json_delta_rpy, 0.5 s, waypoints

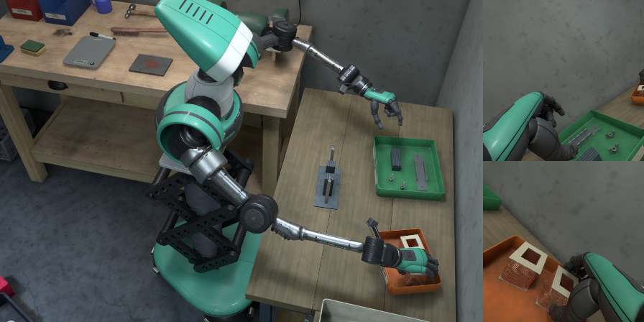R 748 -285 894, 27 15 -95, 90 32 30, 59, tips 15 12 124, 21 86 126, 4 85 126, -13 85 122, -28 84 109. L 610 189 1025, 46 -41 -79, -82 15 -55, 36, tips 15 -12 124, 15 -82 125, 6 -43 74, -10 -40 66, -22 -39 60. Base. Camera 506 -1221 2247, -20 66 -73, 96 28 -2

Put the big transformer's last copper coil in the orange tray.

{"right": {"position": {"x": -9.0, "y": 1.0, "z": 62.3}, "rotation": {"roll": 2.4, "pitch": -2.6, "yaw": -0.3}, "grip": 0.87, "thumb": {"thumb_x": 0.0, "thumb_y": -13.7, "thumb_z": 0.0}, "index": {"index_x": 0.0, "index_y": 10.5, "index_z": 0.2}, "middle": {"middle_x": 0.0, "middle_y": 11.5, "middle_z": -0.1}, "ring": {"ring_x": 0.5, "ring_y": 11.6, "ring_z": 0.0}, "little": {"little_x": -0.3, "little_y": 13.4, "little_z": -3.3}}, "left": {"position": {"x": -0.8, "y": 0.2, "z": 0.5}, "thumb": {"thumb_x": -0.1, "thumb_y": -0.3, "thumb_z": 0.0}, "index": {"index_x": 0.0, "index_y": 0.8, "index_z": -0.1}, "middle": {"middle_x": 0.1, "middle_y": -0.6, "middle_z": 0.1}, "ring": {"ring_x": -0.1, "ring_y": 0.0, "ring_z": -0.1}, "little": {"little_x": 0.4, "little_y": -0.5, "little_z": -0.4}}, "base": {"forward": -0.2, "left": 0.0, "turn_left": 0.0}}
